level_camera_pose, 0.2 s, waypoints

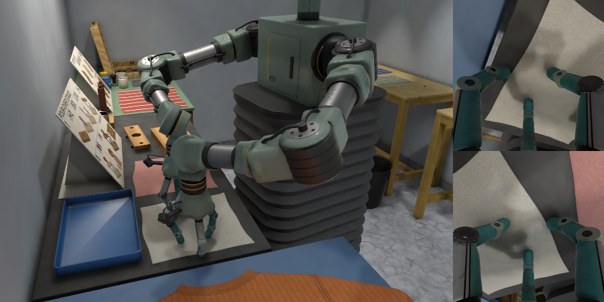R -136 590 936, 1 100 -2, 68 1 73, 62, tips 0 -39 147, 34 19 146, -34 19 146. L -79 590 753, 0 100 2, -98 -1 22, 62, tips 0 39 146, 34 -20 147, -34 -20 147. Base. Camera 607, 0 42 91, 100 1 0
R466647484501600498568501573062t500500500i500500500m500500500 L480648438500600502402499522062t500500500i500500500m500500500 B500500500

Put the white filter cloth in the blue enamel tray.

R466648484501600498568501573062i500501501m500501501
